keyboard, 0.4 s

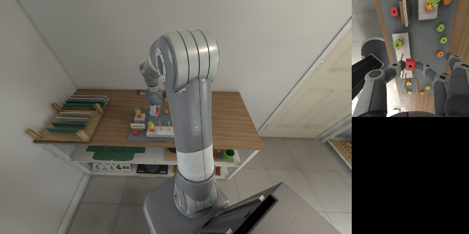R -118 594 565, -1 100 1, 18 0 98, 21, tips 0 -23 175, 30 95 176, 0 21 178, -30 100 174. Base. Head -33 49. Camera 789, 0 75 66, 100 0 0

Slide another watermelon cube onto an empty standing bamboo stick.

> d20 r3 s33 q7 x15 ring 0 -3 1
